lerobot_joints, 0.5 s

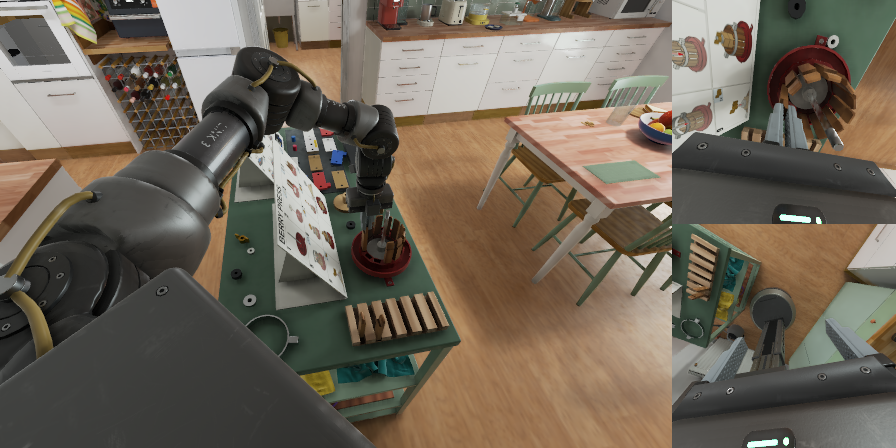R joints 135 38 -84 139 -82 49 -162, 321 -216 494, 0 0 -100, 0 -100 0, 110. L joints 97 31 -123 78 -61 11 7, 593 324 157, 0 0 -100, 75 -66 0, 5. Torso joints 918. Base. Head 38 46. Camera 113 50 734, 54 43 -72, 62 -78 0
{"right_j1.pos": 135.3, "right_j2.pos": 37.6, "right_j3.pos": -83.6, "right_j4.pos": 139.3, "right_j5.pos": -81.6, "right_j6.pos": 48.9, "right_j7.pos": -162.2, "right_grip.pos": 100, "left_j1.pos": 96.5, "left_j2.pos": 31.0, "left_j3.pos": -123.4, "left_j4.pos": 78.5, "left_j5.pos": -61.2, "left_j6.pos": 11.2, "left_j7.pos": 7.2, "left_grip.pos": 5, "t1.pos": 917.9, "forward.pos": 0.0, "left.pos": 0.0, "turn_left.pos": 0.0, "pan.pos": 38.4, "tilt.pos": 46.4}

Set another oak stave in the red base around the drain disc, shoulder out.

{"right_j1.pos": 135.1, "right_j2.pos": 37.7, "right_j3.pos": -83.6, "right_j4.pos": 139.6, "right_j5.pos": -81.4, "right_j6.pos": 48.6, "right_j7.pos": -161.9, "right_grip.pos": 100, "left_j1.pos": 94.4, "left_j2.pos": 30.1, "left_j3.pos": -124.9, "left_j4.pos": 77.0, "left_j5.pos": -58.5, "left_j6.pos": 10.6, "left_j7.pos": 7.2, "left_grip.pos": 0, "t1.pos": 919.6, "forward.pos": 0.0, "left.pos": 0.0, "turn_left.pos": 0.0, "pan.pos": 38.4, "tilt.pos": 46.4}
